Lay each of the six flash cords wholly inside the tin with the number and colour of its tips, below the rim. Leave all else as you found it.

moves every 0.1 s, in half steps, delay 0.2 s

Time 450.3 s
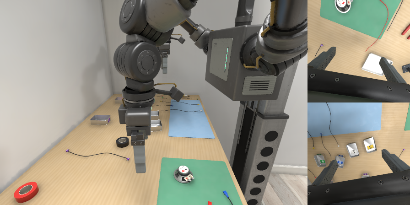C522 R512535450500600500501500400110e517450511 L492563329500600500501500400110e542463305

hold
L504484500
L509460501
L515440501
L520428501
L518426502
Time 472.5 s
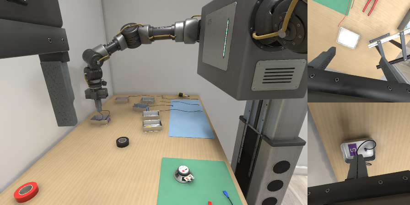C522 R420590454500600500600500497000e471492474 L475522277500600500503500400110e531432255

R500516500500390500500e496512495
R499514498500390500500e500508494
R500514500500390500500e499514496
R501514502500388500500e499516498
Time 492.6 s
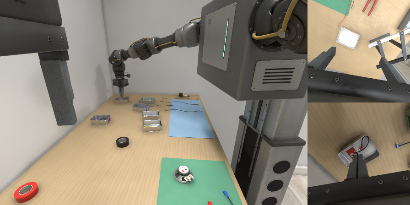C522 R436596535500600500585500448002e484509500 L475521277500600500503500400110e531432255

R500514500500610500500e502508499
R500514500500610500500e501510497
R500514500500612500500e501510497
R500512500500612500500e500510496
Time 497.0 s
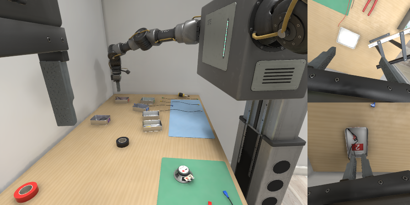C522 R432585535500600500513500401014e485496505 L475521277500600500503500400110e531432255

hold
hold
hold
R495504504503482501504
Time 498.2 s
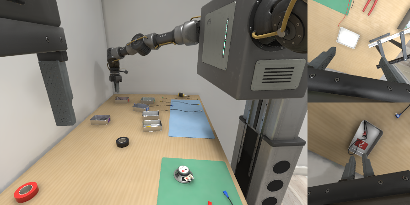C522 R428587536499600500561501421018e482503498 L474521277500600500503500400110e531432255

R499516503498536507500
R500526506496558512500e513514519
R503532507494572517500e530506546
R503534507493570515500e533506549
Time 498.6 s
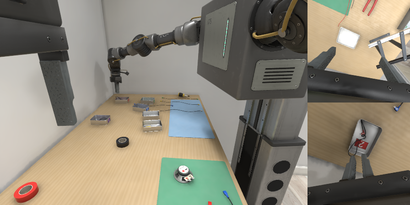C522 R428589537495600500546502411015e483505499 L475521277500600500503500400110e531432255

R500528504493552511500
R498530501496530508500
R497530499
R497526499
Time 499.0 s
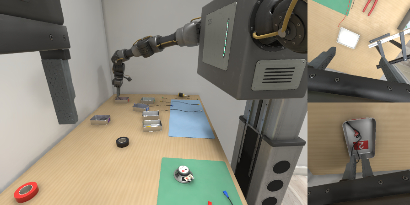C522 R428597538485599500502500400015e488507507 L475521277500600500503500400110e531432255

R497518499500500500497
R498508501
hold
R500500500500500500497
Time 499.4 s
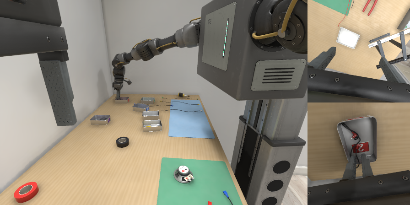C522 R428601538485599500500500400013e488511504 L475521277500600500503500400110e531432255

hold
R499500498500500500497
hold
hold
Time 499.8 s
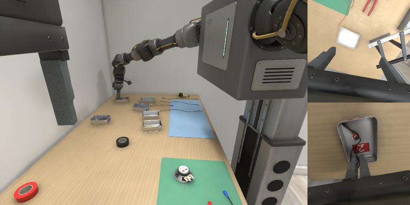C522 R428602538485599500500500400002e487512503 L475521277500600500503500400110e531432255

hold
hold
hold
R504498494497502499500
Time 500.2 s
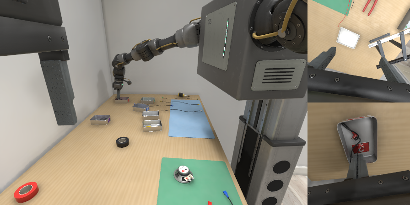C522 R428602538485599500500500400002e487512503 L475521277500600500503500400110e531432255

R510494488497506497500
R518492480497512493500
R526492478500516487500
R531498480498520484500
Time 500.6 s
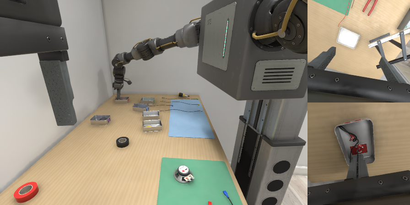C522 R429601536486599499497499400002e488511505 L475521277500600500503500400110e531432255

R531504486500520483500
R522510492499516485500
R512510498499510492500
hold
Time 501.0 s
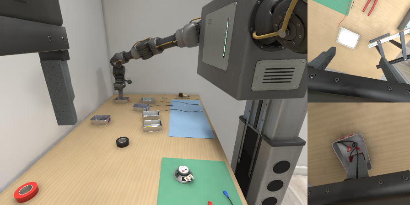C522 R435601533497600500483499402002e488510505 L475521277500600500503500400110e531432255

R503502501
hold
hold
hold
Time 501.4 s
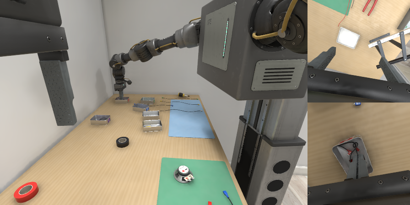C522 R436602533500600500480499402002e485513499 L475521277500600500503500400110e531432255

R499502498502500499500
R497506499
R497508499
R497510499
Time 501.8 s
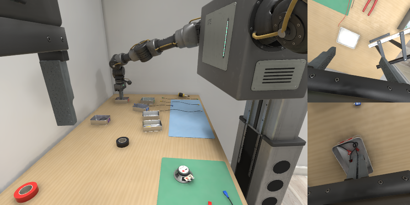C522 R436603532500600500480500402002e485513499 L475521277500600500503500400110e531432255

R497510499
R498508501
R498506501500500500512
hold
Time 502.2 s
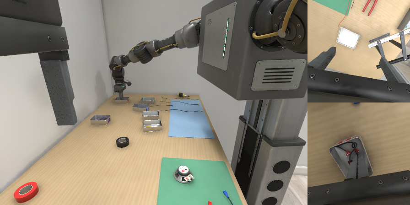C522 R435604532500600500480500402002e484514497 L475521277500600500503500400110e531432255

hold
hold
hold
hold
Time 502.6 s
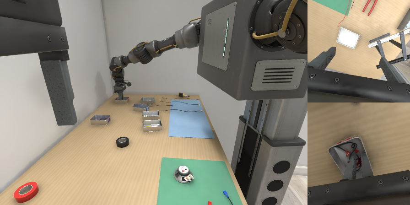C522 R435605532500600500480500402014e484515497 L475521277500600500503500400110e531432255

hold
hold
hold
hold
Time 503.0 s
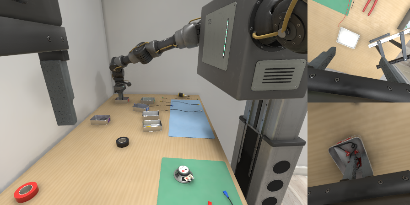C522 R435605532500600500480500402014e484515497 L475521277500600500503500400110e531432255

hold
R500486500500488500500
R499470503500474500500
R499450503500452500500
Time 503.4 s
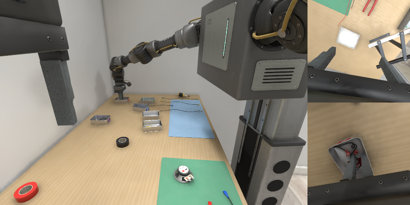C522 R435605532500600500481500402014e484515497 L475521277500600500503500400110e531432255

R500438500500428500500
R497436499500408500500
R496444495500400500500
R493452494499404498500
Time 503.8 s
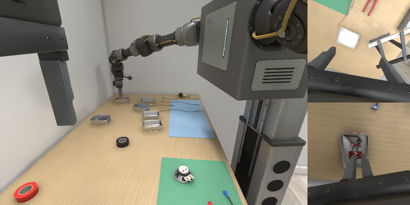C522 R435596533500600500515500401014e487505505 L475521277500600500503500400110e531432255

R494462496499418498500
R494478496500448500500
R500490500500478500500
hold
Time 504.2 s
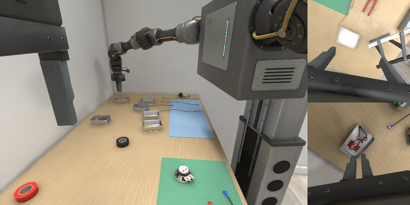C522 R433584532500600500578500438014e488495508 L475521277500600500503500400110e531432255

R501500502500498500500
hold
hold
hold
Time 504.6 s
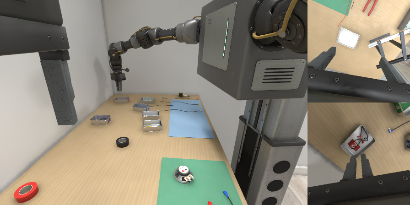C522 R433584532500600500582500442014e488494509 L475521277500600500503500400110e531432255

R503498490500488500510
R509496479500470500500
R516494464500444500500
R523490449500418500500e530472536
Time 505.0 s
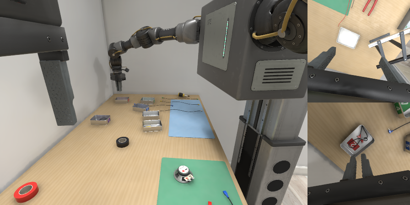C522 R434584530500600500585500448017e488493509 L475521277500600500503500400110e531432255

R529488436500400500500e532474535
R530488431500394500500e527480526
R529488429499392498500e517476517
R529488429499390498500
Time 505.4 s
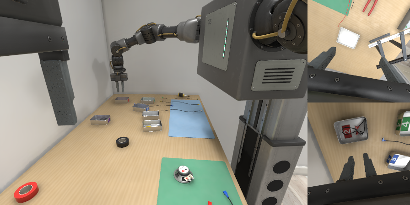C522 R439582519500600501600500509024e495487517 L475521277500600500503500400110e531432255

R531488429497390499500
R532490431497390499500e510490509
R532488431500390500500e503490501
R532488431500388500500e499480496
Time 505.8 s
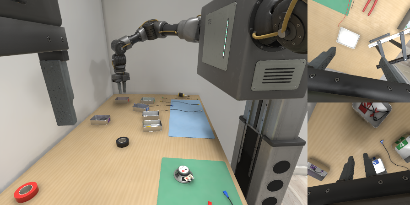C522 R446579503500600500560500580024e497482519 L475521277500600500503500400110e531432255

R531488429500388500500e491478488
R531488429499392498500e493490492
R526490437499404498500e489498489
R522492449499418498500
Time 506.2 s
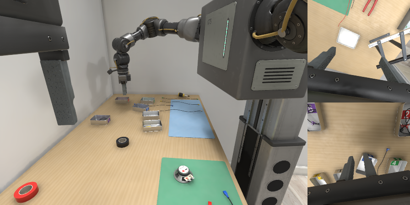C522 R452577490500600501491499600024e497478519 L475521277500600500503500400110e531432255

R515494467500444500500
R508496482498472501500
R504498492497488499500
hold
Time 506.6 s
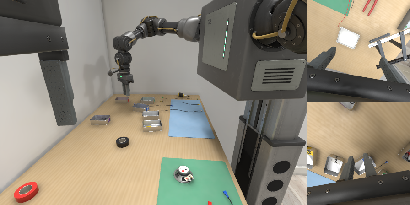C522 R457575479500600501434499575024e495477516 L475521277500600500503500400110e531432255

hold
hold
B500500493
B500500482
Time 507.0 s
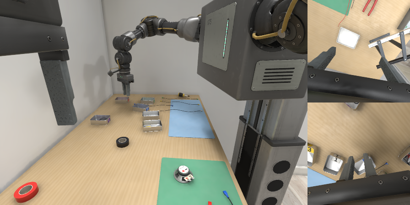C522 R457575478500600500432500573024e495477516 L475521277500600500503500400110e531432255

B499500468
R502502506 L498498505 B498500456
B498500446
B499500438
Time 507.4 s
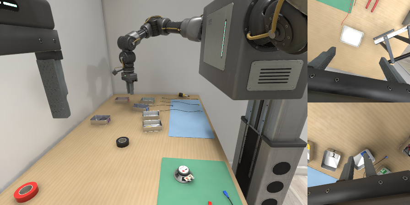C522 R462575484500600500436500577024e502477520 L469522282500600500498500400110e524432258

L501500502 B499500432
B498500427
B498500426
R503498501 B498500426
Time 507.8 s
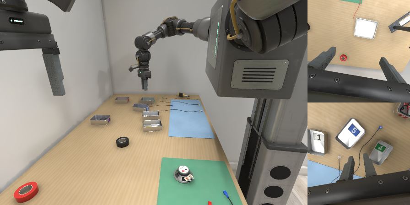C522 R486575508500600500454500589024e529477533 L450521309500600500477500403110e502432272

B498500428
B498500434
B498500441
B499500450
